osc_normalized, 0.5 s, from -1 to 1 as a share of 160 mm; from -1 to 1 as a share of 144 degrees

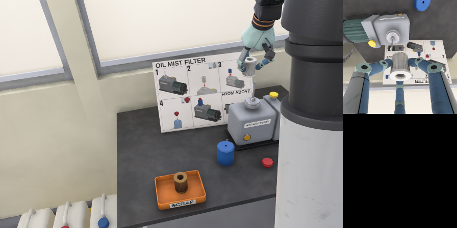R 531 -96 1063, 34 -5 -94, 61 77 18, 38, tips 0 -27 146, 25 14 146, -22 13 146. Base. Camera -129 333 1408, 80 -18 -57, -28 -96 -8

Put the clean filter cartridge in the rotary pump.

[-0.018, -0.133, -0.429, 0.002, -0.003, -0.016, 0.66, 0.000, 0.000, 0.000, 0.000, 0.000, 0.000, 0.000, 0.000, 0.000, 0.000, 0.000, 0.000]
